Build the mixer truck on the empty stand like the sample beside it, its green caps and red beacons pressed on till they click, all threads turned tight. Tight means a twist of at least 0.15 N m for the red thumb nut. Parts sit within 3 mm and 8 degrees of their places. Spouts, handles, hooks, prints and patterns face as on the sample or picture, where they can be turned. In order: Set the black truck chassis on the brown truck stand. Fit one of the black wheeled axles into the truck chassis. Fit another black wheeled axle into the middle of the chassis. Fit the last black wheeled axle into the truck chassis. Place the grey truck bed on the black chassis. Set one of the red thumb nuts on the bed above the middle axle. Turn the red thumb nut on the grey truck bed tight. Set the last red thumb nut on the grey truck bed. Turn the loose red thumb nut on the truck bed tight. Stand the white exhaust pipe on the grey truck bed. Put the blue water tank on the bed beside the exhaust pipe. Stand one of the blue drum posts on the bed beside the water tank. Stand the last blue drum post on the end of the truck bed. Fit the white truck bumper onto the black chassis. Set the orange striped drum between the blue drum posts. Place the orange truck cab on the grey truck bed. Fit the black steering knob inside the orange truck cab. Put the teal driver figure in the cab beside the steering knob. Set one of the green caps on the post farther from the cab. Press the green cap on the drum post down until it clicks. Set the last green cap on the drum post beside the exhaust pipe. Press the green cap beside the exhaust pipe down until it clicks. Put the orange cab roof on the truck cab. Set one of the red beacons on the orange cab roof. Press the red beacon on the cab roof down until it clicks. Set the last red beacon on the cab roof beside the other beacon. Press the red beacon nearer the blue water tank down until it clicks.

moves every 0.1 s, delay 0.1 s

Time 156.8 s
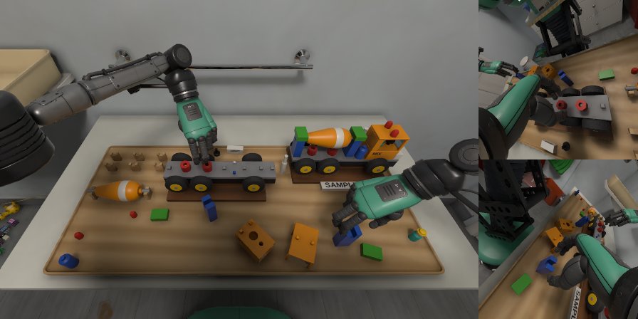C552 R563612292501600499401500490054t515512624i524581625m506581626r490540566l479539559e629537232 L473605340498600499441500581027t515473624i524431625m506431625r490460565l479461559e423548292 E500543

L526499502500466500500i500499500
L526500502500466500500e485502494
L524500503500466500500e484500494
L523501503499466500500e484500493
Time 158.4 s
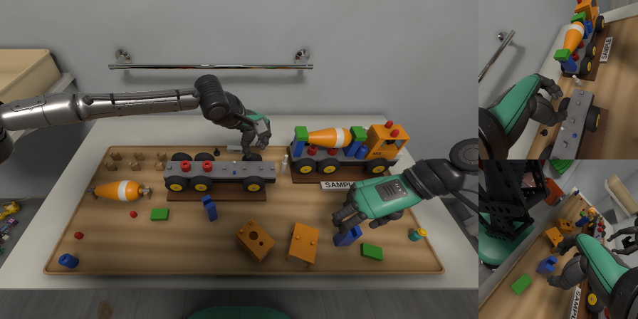C552 R563612292501600499401500490054t515512624i524581625m506581626r490540566l479539559e629537232 L510606345504600495437499423031t515477625i524430625m506430626r490460566l479461560e416542291 E500543

L525500503500465499500
L526501503500466500500e541505510
L527502503500466500500e547504508
L529503503500466500500e552505505
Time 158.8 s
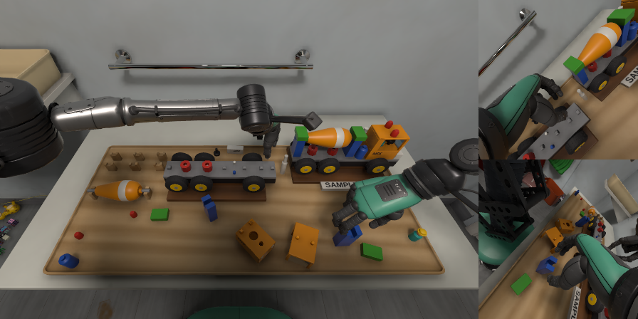C552 R563612292501600499401501490054t515512624i524581625m506581626r490540566l479539559e629537232 L521606346507600498485499401031t515477625i524430625m506430626r490460566l479461560e434545295 E500543

L528505503500468499500e553508502
L526509502500471499500
L518512502501479500500
L510513501501487500500e524517493
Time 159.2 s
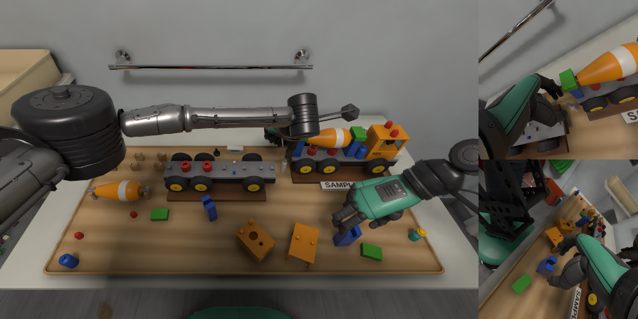C552 R563612292501600499401500490054t515512624i524581625m506581626r490540566l479539559e629537232 L532610348509600501524499403031t515477625i524430625m506430626r490460566l479461560e453549295 E500543

L503510500e510516495
hold
L499501500500500500500
hold
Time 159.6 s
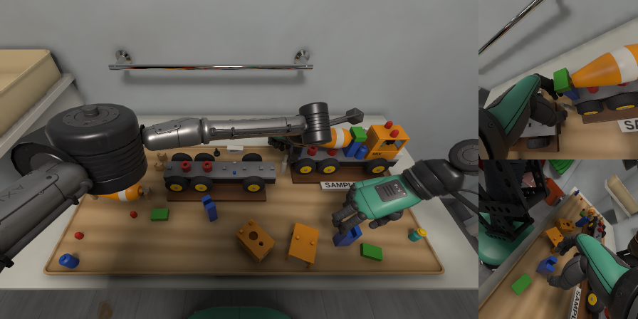C552 R563612292501600499401500490054t515512624i524581625m506581626r490540566l479539559e629537232 L532613348508600502529500404031t515477625i524430625m506430626r490460566l479461560e456553294 E500543

hold
L498508500e501509498
L497517501500499501500e501517494
L497524501
L499525500t500496500i500503500m500504500
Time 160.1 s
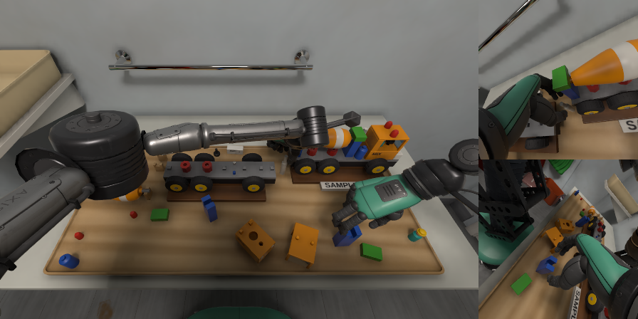C552 R563612292501600499401500490054t515512624i524581625m506581626r490540566l479539559e629537233 L532617348508600502529500404031t515477625i524430625m506430626r490460566l479461560e457558292 E500543

L500521500t500494500i500505500m500506500
L501515499t500494500i500505500
L500507500t500494500i500505500m500506500
Lt500495500i500505500m500506500
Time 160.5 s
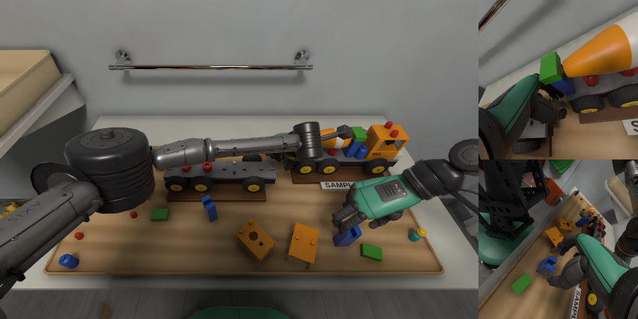C552 R563612292501600499401500490054t515512624i524581625m506581626r490540566l479539559e629537233 L532625348507600502530500404021t515471625i524435625m506436626r490460566l479461560e458561291 E500543

Lt500495500i500505500m500506500
Lt500495500i500505500m500506500
Lt500495500i500505500m500506500
Lt500499499i500506499m500501499
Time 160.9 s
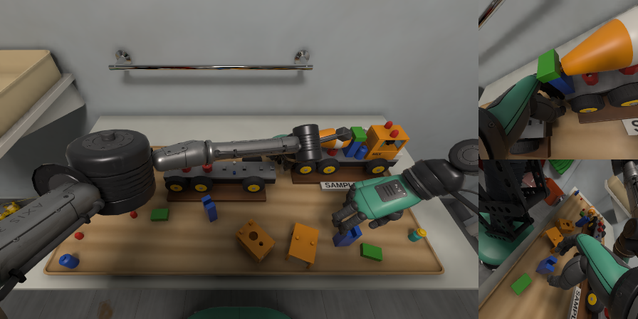C552 R563612292501600499401500490054t515512624i524581625m506581626r490540566l479539559e629537233 L531625348507600502530500404011t515467625i524440626m506442626r490460566l479461560e458561291 E500543

Lt500491497i499504498m500504497r500500499l500500499
Lt501482493i498506497m499507495r500500497l500500497
Lt502478492i498507497m499509496l501500497
Lt502483495i499506498m499507497r500500497
